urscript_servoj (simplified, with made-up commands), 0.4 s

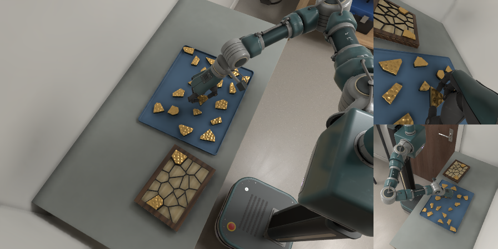R joints 72 69 -89 119 73 -43 5, 467 -161 907, 0 0 -100, 67 74 0, 21, tips 17 21 107, 17 70 108, 6 44 65, -10 42 57, -22 41 52. Torso joints 711. Base. Camera 299 309 1759, 19 -38 -91, -89 -45 0
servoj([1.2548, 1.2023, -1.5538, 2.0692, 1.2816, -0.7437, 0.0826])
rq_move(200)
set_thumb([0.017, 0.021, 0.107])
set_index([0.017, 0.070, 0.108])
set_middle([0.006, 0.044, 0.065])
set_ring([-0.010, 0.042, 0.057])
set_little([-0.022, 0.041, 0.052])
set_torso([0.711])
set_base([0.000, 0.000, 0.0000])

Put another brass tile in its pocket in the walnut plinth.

servoj([1.3032, 0.9273, -1.5449, 1.8985, 1.7693, -0.9213, -0.7162])
rq_move(240)
set_thumb([0.018, 0.032, 0.103])
set_index([0.019, 0.058, 0.103])
set_middle([0.006, 0.045, 0.062])
set_ring([-0.010, 0.043, 0.056])
set_little([-0.022, 0.042, 0.051])
set_base([0.000, 0.000, 0.0003])
